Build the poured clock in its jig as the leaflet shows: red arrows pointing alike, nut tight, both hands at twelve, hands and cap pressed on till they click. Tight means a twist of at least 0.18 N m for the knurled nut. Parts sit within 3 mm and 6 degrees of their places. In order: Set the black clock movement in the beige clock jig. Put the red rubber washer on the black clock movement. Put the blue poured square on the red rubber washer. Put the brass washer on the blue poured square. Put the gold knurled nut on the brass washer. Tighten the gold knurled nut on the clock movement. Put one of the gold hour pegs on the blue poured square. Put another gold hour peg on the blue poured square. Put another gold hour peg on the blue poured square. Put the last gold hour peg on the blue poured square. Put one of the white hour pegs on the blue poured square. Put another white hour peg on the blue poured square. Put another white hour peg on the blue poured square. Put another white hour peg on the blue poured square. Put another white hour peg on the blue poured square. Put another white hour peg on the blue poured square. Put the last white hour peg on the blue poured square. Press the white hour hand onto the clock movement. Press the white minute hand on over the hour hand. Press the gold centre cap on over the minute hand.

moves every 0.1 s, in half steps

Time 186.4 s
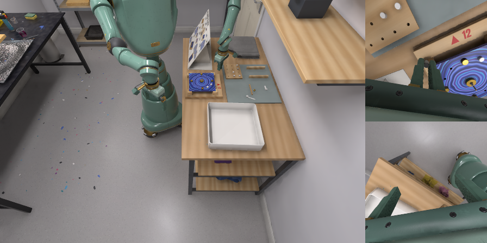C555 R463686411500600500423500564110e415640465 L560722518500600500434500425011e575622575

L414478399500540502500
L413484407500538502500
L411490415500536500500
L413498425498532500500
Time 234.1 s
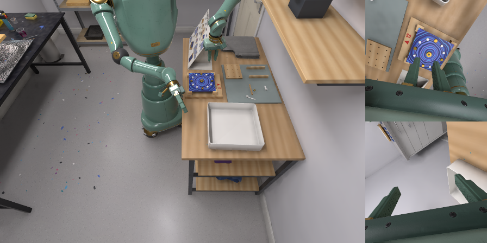C555 R501694407546535418515587546110e409663478 L540676485500600500402500480025e570604549

R518476503496468452500 L498478490
R516476507500462458500 L500492498
R510476512505456466500
R505480516509454476500
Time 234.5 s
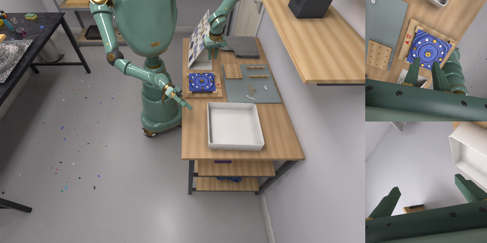C555 R505690408574517434529580553110e402665477 L540673484500600500402500480025e570602549

R499480516515452483500
R493478516520452491500
R483474515522452501500e464446449
R474472511526454509500
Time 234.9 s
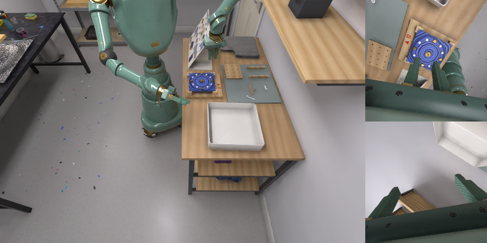C555 R504686412592518465513570570110e395659470 L540673484500600500402500480025e570602549

R466470509527458519500
R460462507527462525500
R452454504527466533500
R446448502526472541500
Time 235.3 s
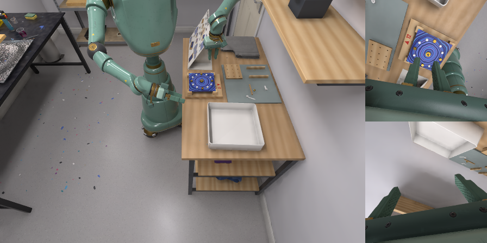C555 R497679414593538496481554582110e390640459 L540673484500600500402500480025e570602549

R440438502522478547500
R440432506518482551500
R438424508512488558500
R436418512506492562500
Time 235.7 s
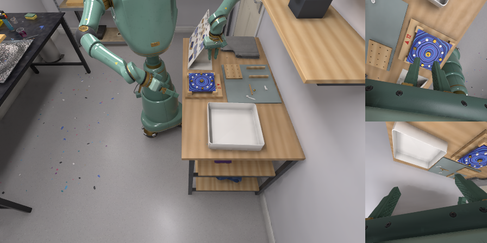C555 R484666415573567514455531583110e389615453 L540673484500600500402500480025e570602549

R431414519500494566500
R427412525495498570500
R427416525489502570500
R427424523482504569500
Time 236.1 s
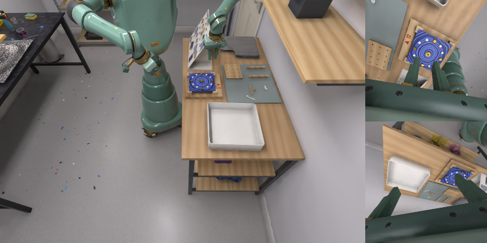C555 R469649419533594511444509582110e393589456 L540673484500600500402500480025e570602549

R435438518482506559500
R444450514484506547500
R468472509491502526500
hold
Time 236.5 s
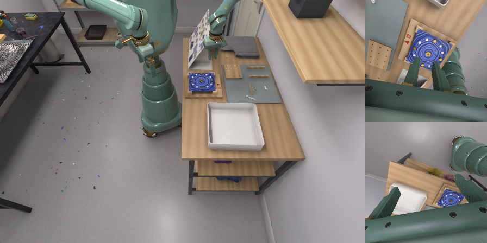C555 R458639422501600500446501584110e397575461 L540673484500600500402500480025e570602549

R498496500500500502500
hold
hold
hold
B500499501
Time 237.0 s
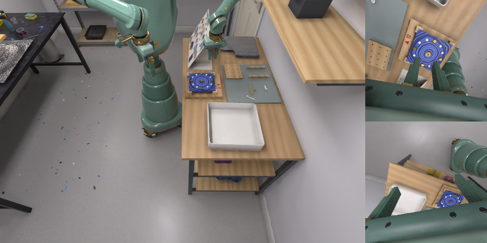C555 R458639422500600500446500584110e397575461 L540673484500600500402500480025e570602549

B500497505
B501495511
B502492517
B502488522
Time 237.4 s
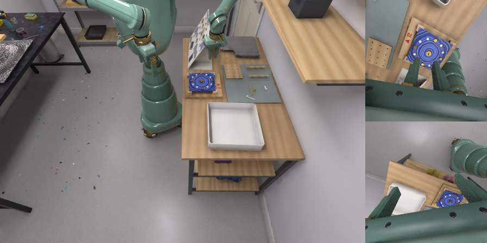C555 R460639422500600500443500582110e399575459 L541673486500600500403500477025e568602551

B502485528
B503483533
B504480538
B505477544
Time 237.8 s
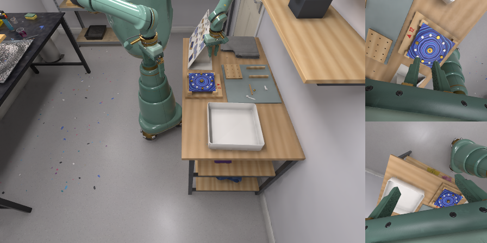C555 R466639420500600500437500577110e402575452 L541673491500600500405500469025e563602560

B505474549
B506472553
B506470557
B507468561
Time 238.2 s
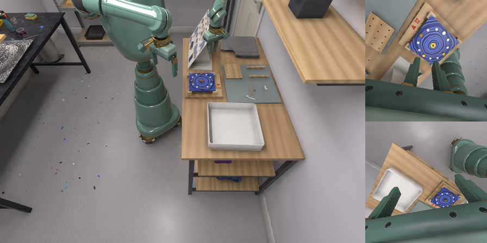C555 R480639419500600500424500565110e411575440 L541673502500600500411500453025e552602572

B507466566
B508463571
B509462573
B509460576
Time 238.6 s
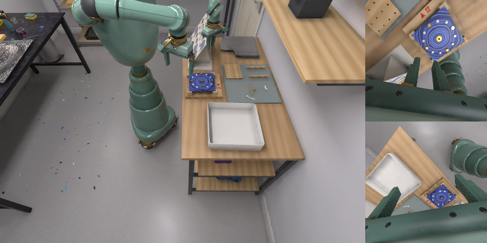C555 R496639421500600500413500549110e424575427 L539673514500600500423500436025e535602585

B509459579
B510458581
B510457583
B510456585
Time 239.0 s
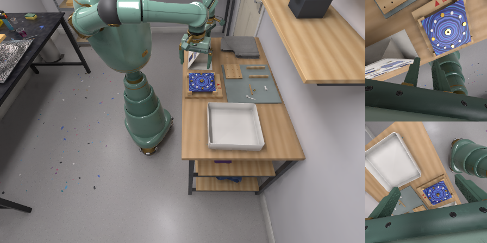C555 R514639427500600500404500526110e442575416 L534673528500600500440500420025e513602596

B510455586
B511454587
B511454587
B511454589
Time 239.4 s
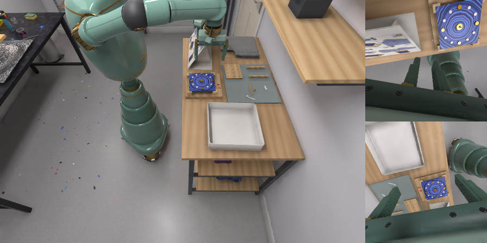C555 R530639438500600500400500501110e464575409 L524673541500600500463500407025e487602601

B511454589
B511455587
B510455586
B510457583
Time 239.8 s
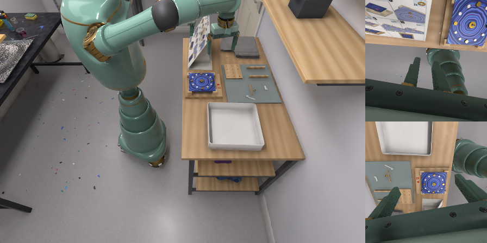C555 R544639453500600500403500475110e487575409 L512673551500600500488500401025e460602600

B510457584
B510458581
B509459578
B509461574
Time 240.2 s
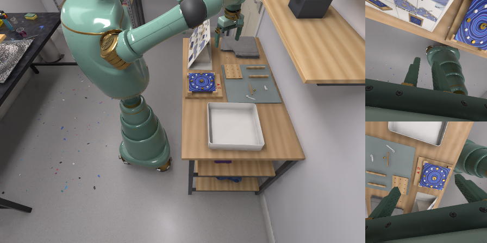C555 R553639470500600500412500453110e509575413 L498673557500600500512500401025e436602592

B508462572
B508464569
B507467564
B507469560
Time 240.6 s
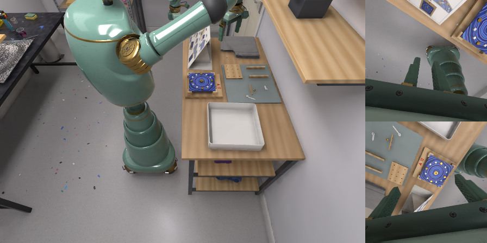C555 R557639486500600500423500436110e525575421 L485673560500600500532500405025e418602581

B506470557
B506473552
B505475547
B504477543
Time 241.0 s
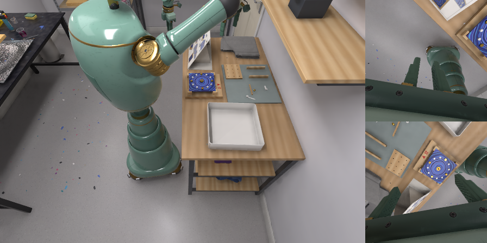C555 R558639498500600500435500424110e537575429 L475673560500600500546500411025e405602571

B503481537
B503484532
B503486526
B502489520
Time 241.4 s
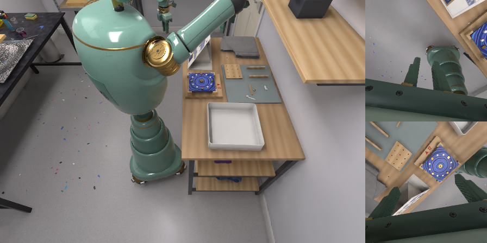C555 R557639506500600500442500418110e543575435 L469673559500600500555500416025e399602563

B501492515
B501495509
hold
hold
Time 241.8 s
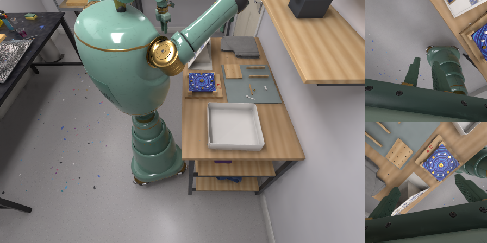C555 R557639508500600500445500417110e545575437 L468673559500600500557500418025e397602560

hold
hold
hold
R500502500 L500502500
